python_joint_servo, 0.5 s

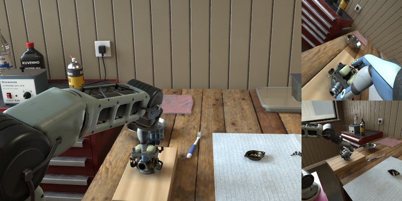R joints -16 -23 -38 122 1 42 -26, 622 -249 101, 0 -1 -100, 100 2 0, 80, tips 13 -7 104, 17 85 106, 3 86 105, -10 86 102, -23 85 87. Camera -267 -422 561, 93 16 -33, 16 -99 -5
arm.servo_j([-0.279, -0.400, -0.659, 2.127, 0.017, 0.733, -0.450])
arm.gripper.move(0.080)
arm.move_thumb(0.013, -0.007, 0.104)
arm.move_index(0.017, 0.085, 0.106)
arm.move_middle(0.003, 0.086, 0.105)
arm.move_ring(-0.010, 0.086, 0.102)
arm.move_little(-0.023, 0.085, 0.087)

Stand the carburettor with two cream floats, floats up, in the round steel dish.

arm.servo_j([-0.276, -0.395, -0.658, 2.129, 0.018, 0.725, -0.443])
arm.gripper.move(0.056)
arm.move_thumb(0.013, 0.007, 0.105)
arm.move_index(0.017, 0.076, 0.106)
arm.move_middle(0.003, 0.073, 0.105)
arm.move_ring(-0.010, 0.074, 0.102)
arm.move_little(-0.023, 0.074, 0.092)
